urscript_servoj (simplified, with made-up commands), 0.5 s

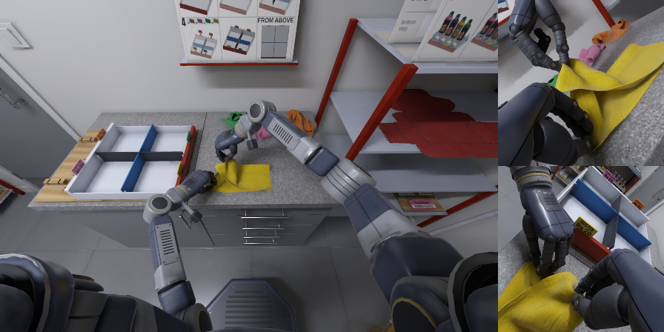R joints 2 65 -58 50 82 -71 -55, 556 82 101, 0 4 -100, 0 100 4, 0, tips 17 48 121, 17 60 126, 3 48 122, -10 43 56, -22 42 51. L joints 88 -14 -65 99 47 -60 -70, 494 148 19, 41 -24 -88, -76 44 -47, 3, tips 15 -38 124, 24 -56 125, 6 -57 126, -10 -40 66, -22 -39 60. Torso joints 651. Base. Head 0 52. Camera 109 0 635, 61 0 -79, 0 -100 0
right: servoj([0.0360, 1.1291, -1.0077, 0.8739, 1.4230, -1.2476, -0.9581])
right: rq_move(255)
right: set_thumb([0.017, 0.048, 0.121])
right: set_index([0.017, 0.060, 0.126])
right: set_middle([0.003, 0.048, 0.122])
right: set_ring([-0.010, 0.043, 0.056])
right: set_little([-0.022, 0.042, 0.051])
left: servoj([1.5412, -0.2385, -1.1310, 1.7320, 0.8148, -1.0542, -1.2264])
left: rq_move(246)
left: set_thumb([0.015, -0.038, 0.124])
left: set_index([0.024, -0.056, 0.125])
left: set_middle([0.006, -0.057, 0.126])
left: set_ring([-0.010, -0.040, 0.066])
left: set_little([-0.022, -0.039, 0.060])
set_torso([0.651])
set_base([0.000, 0.000, 0.0000])
set_head([-0.0004, 0.9076])

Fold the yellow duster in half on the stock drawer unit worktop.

right: servoj([-0.0089, 1.1165, -1.0115, 0.8301, 1.4080, -1.2144, -0.9644])
right: set_thumb([0.020, 0.073, 0.106])
right: set_index([0.020, 0.037, 0.117])
right: set_middle([0.005, 0.039, 0.116])
right: set_ring([-0.011, 0.043, 0.056])
right: set_little([-0.021, 0.041, 0.052])
left: servoj([1.5418, -0.2363, -1.1345, 1.7313, 0.8115, -1.0523, -1.2213])
left: rq_move(222)
left: set_thumb([0.014, -0.030, 0.126])
left: set_middle([0.006, -0.056, 0.126])
left: set_ring([-0.010, -0.041, 0.066])
left: set_little([-0.021, -0.039, 0.059])
set_base([0.000, 0.000, -0.0001])
